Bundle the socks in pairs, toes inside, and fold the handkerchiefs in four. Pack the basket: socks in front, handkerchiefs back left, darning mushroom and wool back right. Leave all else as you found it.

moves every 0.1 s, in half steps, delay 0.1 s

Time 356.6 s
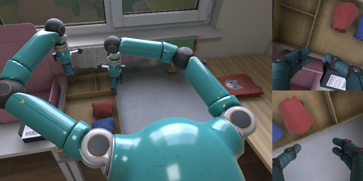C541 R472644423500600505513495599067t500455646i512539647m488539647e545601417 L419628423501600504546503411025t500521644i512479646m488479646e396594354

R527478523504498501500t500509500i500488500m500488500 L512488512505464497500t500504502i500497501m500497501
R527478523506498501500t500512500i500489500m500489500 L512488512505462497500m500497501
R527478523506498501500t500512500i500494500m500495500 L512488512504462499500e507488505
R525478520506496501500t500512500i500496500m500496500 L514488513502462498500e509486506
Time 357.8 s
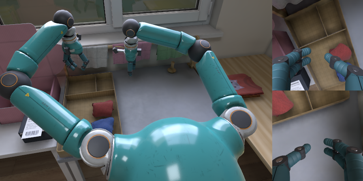C541 R489630438497599517507483598028t500476645i512521646m488521646e561594420 L428620431500599514597503477029t500524646i512478647m488478646e401590359

R522480528506496499500i500502500e519486497 L514490513504462499500e513486508
R519480530506496499500 L514488514505462497500e513486508
R517482529506496499500 L518488515505464495500e512488510
R519482532506496501500 L521490522505464495500
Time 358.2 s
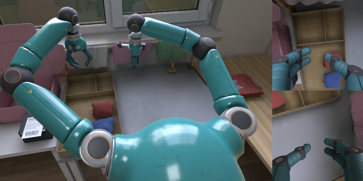C541 R493626445496598521503479598029t500477645i512522647m488522647e565592420 L431617434497599517600502506029t500524646i512478647m488478646e403587361

R519482532506496501500 L524490528507464493500
R519482532506494499500 L527490533510464491500
R517480529506494499500 L527488533510464491500
R517482529506496499500 L527488533510464491500
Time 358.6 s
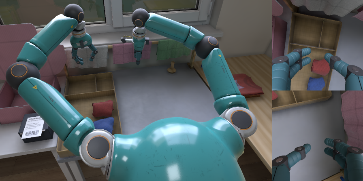C541 R497622452495597525500475597029t500477645i512523647m488522647e568591420 L436615441498598522594495533029t500524646i512478647m488478646e407585364

R519482532506496499500 L529490533510464491500
R519482532506496499500 L527490533510464491500
R519480532506496499500 L527490533510464491500
R519482532506494499500 L527490533510466491500e527484519
